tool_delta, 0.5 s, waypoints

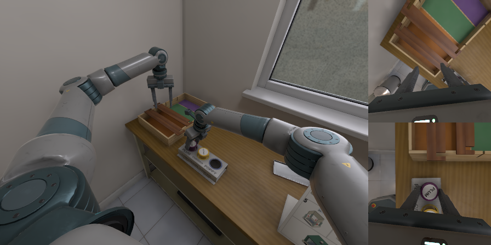R 43 583 517, -17 96 22, 80 0 61, 58. L -116 432 676, 0 100 0, 100 0 8, 72. Base. Camera 651, 0 64 77, 100 0 0

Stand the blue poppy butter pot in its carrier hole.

R505502475500500500520 L500500500 B500500500
